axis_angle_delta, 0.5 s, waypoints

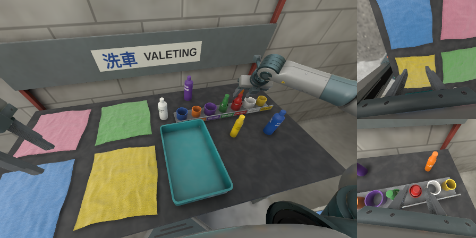R 639 -471 109, 48 -15 -86, -30 -95 0, 56. L 373 309 228, 0 -14 -99, 100 1 0, 61. Base. Head -12 48. Camera 131 -17 574, 65 -14 -74, -21 -98 0

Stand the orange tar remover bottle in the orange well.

right position: 2.2 -2.0 5.6; rotation: 0.02 -0.05 -1.00 0.8
left position: 0.0 0.0 0.0
base: 0.0 0.0 0.0
